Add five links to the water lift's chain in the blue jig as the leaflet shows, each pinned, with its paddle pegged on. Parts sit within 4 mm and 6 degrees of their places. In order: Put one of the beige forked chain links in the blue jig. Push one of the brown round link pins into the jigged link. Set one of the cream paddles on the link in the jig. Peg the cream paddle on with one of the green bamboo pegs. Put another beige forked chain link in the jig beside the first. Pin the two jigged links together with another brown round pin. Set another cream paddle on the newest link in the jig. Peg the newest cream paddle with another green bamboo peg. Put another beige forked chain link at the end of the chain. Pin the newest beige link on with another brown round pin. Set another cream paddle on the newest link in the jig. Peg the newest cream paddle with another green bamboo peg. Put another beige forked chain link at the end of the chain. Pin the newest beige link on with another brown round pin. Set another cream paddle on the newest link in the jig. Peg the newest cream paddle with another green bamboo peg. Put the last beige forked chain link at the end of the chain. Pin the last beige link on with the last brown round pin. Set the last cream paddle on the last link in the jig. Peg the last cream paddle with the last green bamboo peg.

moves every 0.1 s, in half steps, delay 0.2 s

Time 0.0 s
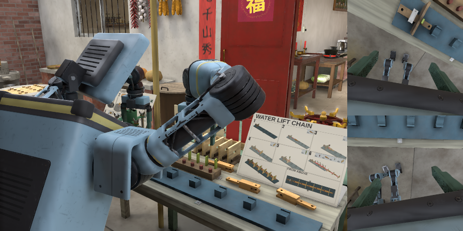C517 R516598486501600499590499456110e534539411 L459604550501600500590500456110e383562556

hold
L492496501
L478490501
L451480503
L426470506
L410464506
L404462507
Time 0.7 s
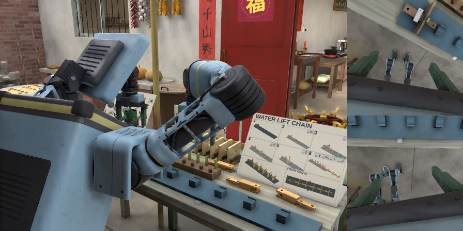C517 R517598486501600500590499456110e534539411 L449600551501600500590499456110e374561558

L402460507e411488502
L402460507e414488496
L402460507e412492492
L402460507e415496488
L402460507e417500484
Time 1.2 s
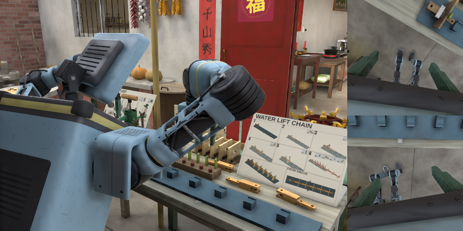C517 R516598486501600500590499456110e534539411 L422589552501600500590499456110e349558558

L402460507e422502481
L404460507e424504479
L408462505e429504476
L424470506e439494471
L449480503e457488474
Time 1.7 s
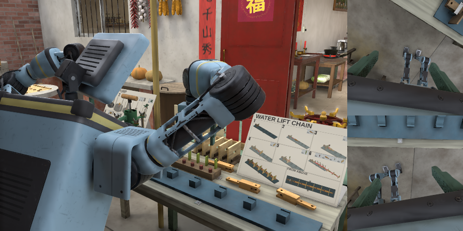C517 R516598486501600500590499456110e534539411 L395579554501600500590499456110e327559553

L471486502e476490483
hold
hold
hold
hold
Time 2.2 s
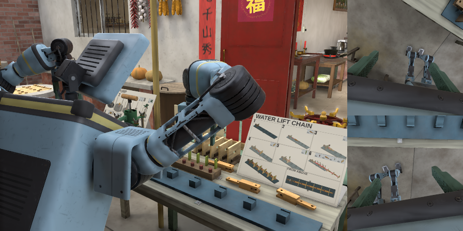C517 R516598486501600499590499456110e534539411 L388576554501600500590499456110e321558549

hold
R502500500
R506498499502502500500
R510496497504506503500
R515494494504508503500
R521494493505510505500e503512478
R525494493507514505500
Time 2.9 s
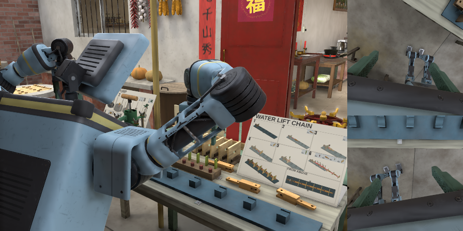C517 R518598486500600501588501453110e535541409 L388576554501600500590499456110e321557549

R527492492507516507500
R532492488509516509500e508528469
R536494489511516510500e509532465
R536496487511518510500e511538465
R538498487511520512500e511544465
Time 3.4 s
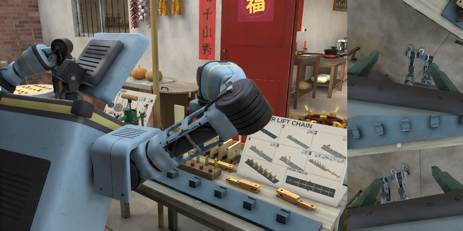C517 R526596483494599509581511442110e537548400 L388576554501600500590499456110e321557549

R540502487512520516500e513550467
R538506487512520518500
R536510491512518518500
R533516496509516519500
R530520500509514521500
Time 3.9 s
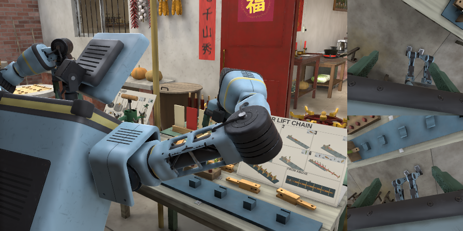C517 R536596480482596523566529430110e542563392 L388575554501600500590499456110e321557549

R525524506509514521500
R520526513509512521500e517568506
R513528522507508523500e520570517
R506530531507504523500e524568532 L500500500
R501530538505500523500e522568542
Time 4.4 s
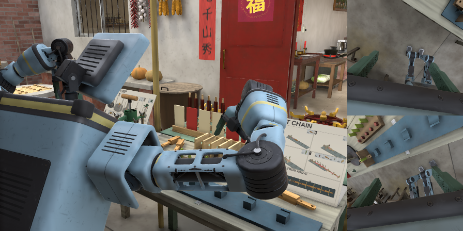C517 R543601481468589534550546426110e546578391 L388576554501600500590499456110e321557549

R492528545503498521500e521562551
R484526554499494518500e520550561
R477522563498492516500e518544573
R470516571498490512500e515534579
R463516574497486508500e511522580
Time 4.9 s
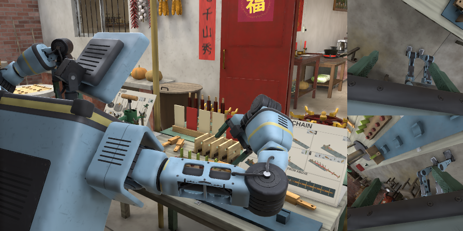C517 R542609492450579536539558428110e551596404 L388576554501600500590499456110e321557549

R457514575495484503500e508512588
R453512578496482499500e503502591
R450512580495480495500e499490597
R451512578495480491500e493484594
R451512574496480485500e488478589
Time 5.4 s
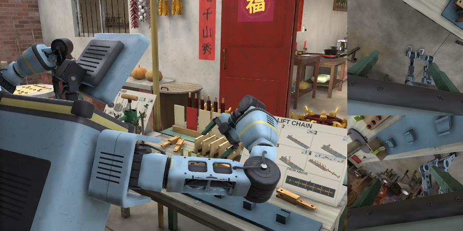C517 R530614515441577524546557432110e554600434 L388575554501600500590499456110e321557549

R454512568495482481500e484468587
R457510565495482479500e480458582
R463508560497482477500e476460573
R468504552498484473500e472456567
R473502547498486471500e472450559
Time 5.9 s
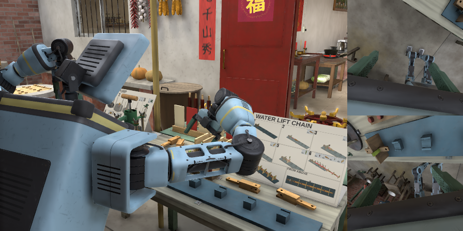C517 R518617534450586509567545440110e548591458 L388576554501600500590500456110e321557549

R480502542498488473500e471452550
R487496537498490473500e469456548
R489492533498490473500e468456542 Le500498500
R492494529497492475500e469460534
R496490526499494476500e470458528
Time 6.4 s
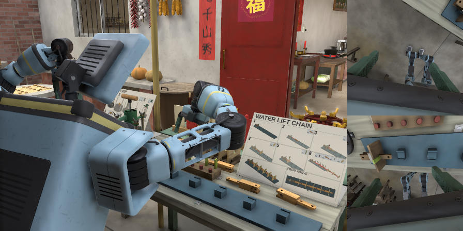C517 R512617546473596502583524449110e540578472 L388575554501600500590499456110e321557549

R501488520501494478500e475464521
R502488516501494482500e477472521
R502486516500496484500e478470515
R502494512500498486500
R503494508501498490500
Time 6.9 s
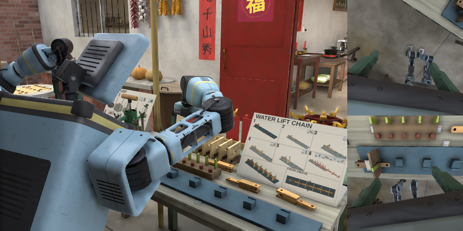C517 R511614552493600500589506454110e532569479 L388575554501600500590499456110e321557549

R501494504501500494500
hold
hold
hold
hold
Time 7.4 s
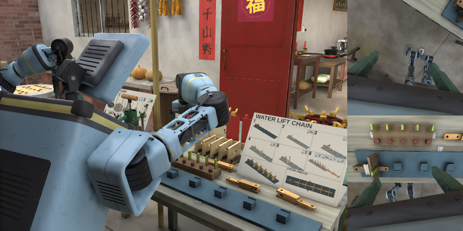C517 R512613554500600500589500455110e531567480 L388576554501600500590499456110e321557549

B502503499
B504506498
B507509497
B509512496
B511516494
R500500502 B514519493
B516521492
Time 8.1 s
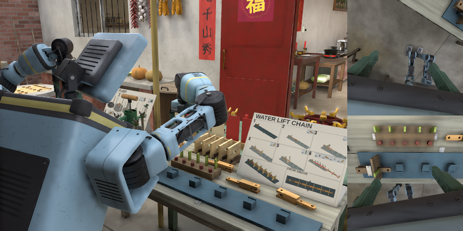C517 R510613557500600500589500454110e528567484 L387575559501600500589500455110e319557556

B517524492
B519526491
B521528490
B522531489
B524533488
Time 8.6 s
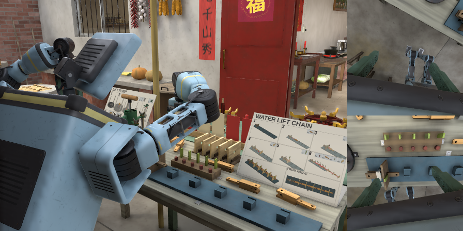C517 R507613568500600500587500451110e522567495 L383575574501600500588499453110e316557574

B525534488
B526535487
B527536487
B527537487
B527538487
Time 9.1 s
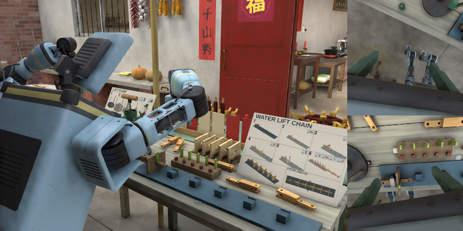C517 R502613584500600500585500447110e514567511 L379575596501600500586499448110e312557600

B528538486
B528538486
B528538486
B528537487
B527536487
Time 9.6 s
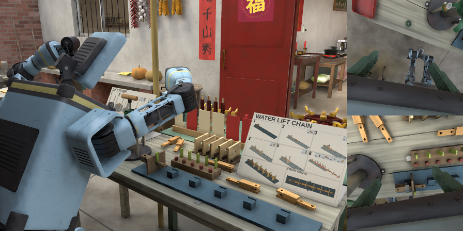C517 R498613602500600500582500442110e506567528 L376576621501600500583499444110e308557628

B526535487
B525534488
B524533489
B522531489
B521528489
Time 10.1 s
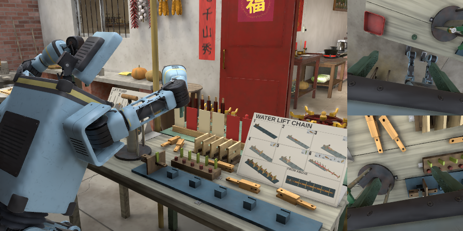C517 R495613620500600500579500439110e499567545 L374576644501600500580499440110e307557654

B519526490
B517524492
B515521493
B514518493
B512516494
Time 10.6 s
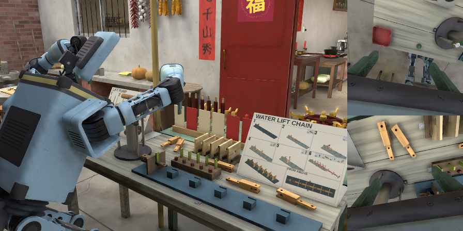C517 R494613633500600500577500436110e495567557 L373576661501600500578499437110e307557672

B509513496
B506509497
B504506498
hold
hold
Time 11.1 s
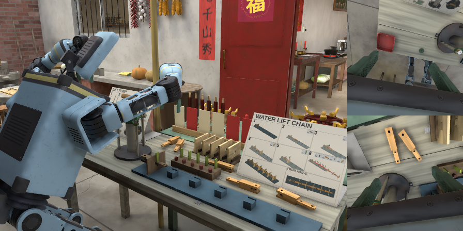C517 R493613639500600500575500434110e493567562 L373576670501600500577499436110e307557681

hold
hold
hold
R502500516500500500488
R503502535500500500460
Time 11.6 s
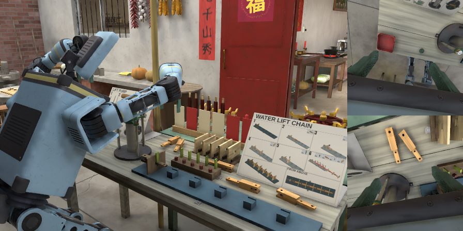C517 R493613639500600500575500434110e493567563 L373576670501600500577499436110e307557681

R504508561500500500460
R505520577500498500460
R503550567500498498474
R502582547500500498484
R504598527e490546525
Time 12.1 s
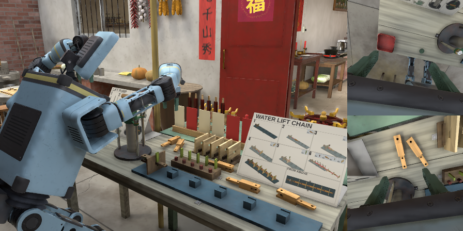C517 R494616653499600500576500435058e484572579 L373576670501600500577499436110e307557681

R504602517e498548516
R503598510e501548508
R499594506e501546506
R500568502
R500548500
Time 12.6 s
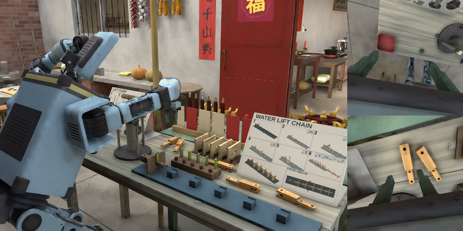C517 R495643659500600500576500435049e483585583 L373575670501600500577499436110e307557681

R502520500
hold
hold
hold
R501514496
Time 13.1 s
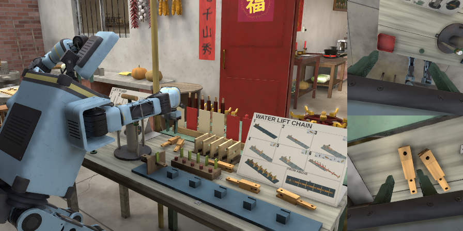C517 R495652659500600500576500435049e483589583 L373576670501600500577499436110e307557681

R503530492
R505548491
R507558491
R505550495
R500534498
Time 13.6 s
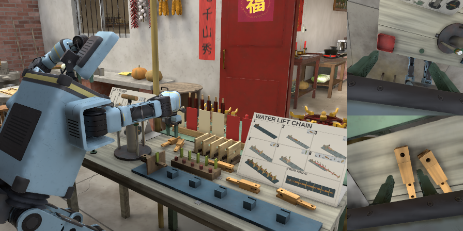C517 R495661657500600500576500435049e484594582 L373576670501600500577499436110e307557681

R498516500
R500504500
hold
R500500500500500500460
R500500500500500500460
R500500500500500500460
